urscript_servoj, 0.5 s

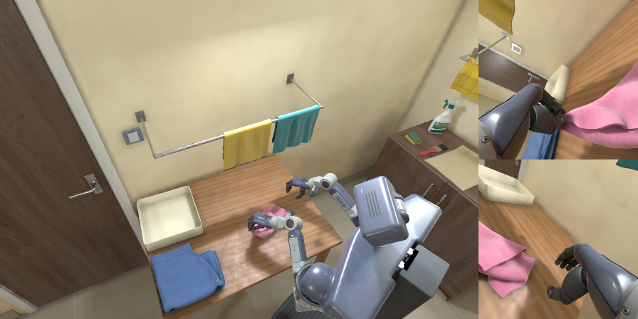R joints 79 23 -68 108 38 -69 -6, 490 -264 904, 16 16 -97, 98 11 18, 46, tips 15 16 124, 21 78 126, 4 77 125, -12 78 121, -28 81 110. L joints -62 18 23 95 -58 -78 34, 496 43 911, 30 37 -88, -93 -8 -35, 1, tips 16 -37 125, 22 -53 126, 4 -53 125, -12 -47 122, -28 -49 109. Torso joints 597. Base. Camera 9 609 2159, 50 -48 -72, -69 -72 0
servoj([1.3827, 0.4078, -1.1929, 1.8902, 0.6578, -1.2053, -0.1018]) # right
rq_move(132) # right
set_thumb([0.015, 0.016, 0.124]) # right
set_index([0.021, 0.078, 0.126]) # right
set_middle([0.004, 0.077, 0.125]) # right
set_ring([-0.012, 0.078, 0.121]) # right
set_little([-0.028, 0.081, 0.110]) # right
servoj([-1.0883, 0.3215, 0.3929, 1.6644, -1.0193, -1.3661, 0.5961]) # left
rq_move(253) # left
set_thumb([0.016, -0.037, 0.125]) # left
set_index([0.022, -0.053, 0.126]) # left
set_middle([0.004, -0.053, 0.125]) # left
set_ring([-0.012, -0.047, 0.122]) # left
set_little([-0.028, -0.049, 0.109]) # left
set_torso([0.597])
set_base([0.000, 0.000, 0.0000])

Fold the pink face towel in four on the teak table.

servoj([1.2607, 0.3714, -1.2493, 1.9043, 0.4969, -1.1835, 0.0421]) # right
rq_move(131) # right
set_index([0.022, 0.077, 0.125]) # right
set_middle([0.004, 0.078, 0.125]) # right
set_ring([-0.012, 0.079, 0.121]) # right
servoj([-0.9654, 0.0389, 0.5039, 1.8676, -0.5749, -1.0766, 0.4857]) # left
rq_move(255) # left
set_thumb([0.020, -0.076, 0.103]) # left
set_index([0.018, -0.028, 0.114]) # left
set_middle([0.004, -0.043, 0.120]) # left
set_base([0.000, 0.000, 0.0001])
